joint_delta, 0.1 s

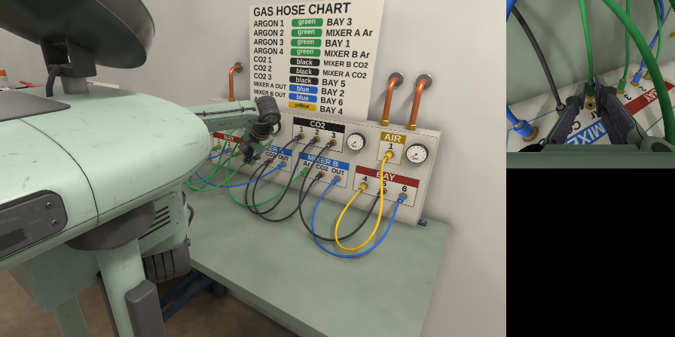R joints -63 109 83 101 -76 -97 -32, 782 201 98, 29 48 -83, 0 86 50, 15. Torso joints 549. Base. Camera -30 -421 519, 73 55 -41, 60 -80 -1

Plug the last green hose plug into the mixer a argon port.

R503507508496496507496485 B500500500
